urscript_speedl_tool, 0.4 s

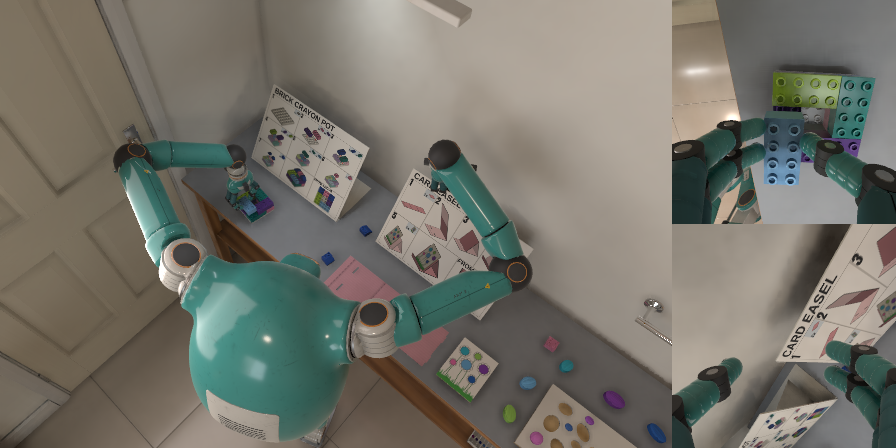R 306 1114 852, 18 86 48, -13 51 -85, 67, tips 0 -43 145, 12 41 146, -12 41 147. L -278 1436 962, 0 100 1, 77 0 63, 27, tips 0 22 145, 12 -22 146, -12 -22 146. Base. Camera 2281, 2 85 52, 100 -2 0

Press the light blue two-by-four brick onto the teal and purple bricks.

speedl(in_tool([0.000, 0.000, 0.000, 0.00, 0.00, 0.00]), a=5) # right
rq_move(119) # right
set_thumb([0.000, 0.000, 0.000]) # right
set_index([0.000, 0.000, 0.000]) # right
set_middle([0.000, 0.000, 0.000]) # right
speedl(in_tool([0.001, 0.006, 0.052, 0.00, 0.02, 0.00]), a=5) # left
rq_move(230) # left
set_thumb([0.000, 0.000, 0.000]) # left
set_index([0.000, 0.000, 0.000]) # left
set_middle([0.000, 0.000, 0.000]) # left
set_base([0.000, 0.000, 0.000])
